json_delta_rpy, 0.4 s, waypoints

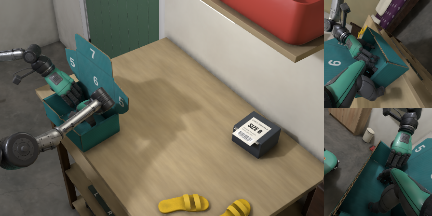R 573 -51 817, 1 0 -100, -7 100 0, 70, tips 16 4 124, 21 89 125, 4 89 125, -13 89 122, -28 91 109. L 569 92 834, 33 9 -94, -18 98 3, 31, tips 16 -25 124, 21 -73 125, 4 -71 125, -12 -70 122, -27 -72 109. Base. Camera 142 -1145 1978, 41 60 -68, 83 -56 0

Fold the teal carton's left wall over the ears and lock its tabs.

{"right": {"position": {"x": -1.5, "y": -3.2, "z": -13.2}, "rotation": {"roll": -1.3, "pitch": 0.5, "yaw": -0.1}, "grip": 0.76, "thumb": {"thumb_x": 0.9, "thumb_y": -1.9, "thumb_z": -0.1}, "index": {"index_x": -0.7, "index_y": -5.5, "index_z": 0.3}, "middle": {"middle_x": 0.1, "middle_y": 9.3, "middle_z": 2.0}, "ring": {"ring_x": 0.0, "ring_y": 0.2, "ring_z": 0.0}, "little": {"little_x": 0.0, "little_y": 0.0, "little_z": 0.2}}, "left": {"position": {"x": 1.3, "y": 1.3, "z": 0.9}, "rotation": {"roll": 0.5, "pitch": 0.1, "yaw": 0.5}, "grip": 0.10, "thumb": {"thumb_x": 0.8, "thumb_y": -15.5, "thumb_z": -3.1}, "index": {"index_x": -0.7, "index_y": 9.5, "index_z": -1.3}, "middle": {"middle_x": 0.0, "middle_y": 6.7, "middle_z": -1.0}, "ring": {"ring_x": 0.0, "ring_y": 5.0, "ring_z": 0.0}, "little": {"little_x": 0.0, "little_y": 4.1, "little_z": 0.0}}, "base": {"forward": 0.0, "left": -0.1, "turn_left": 0.0}}
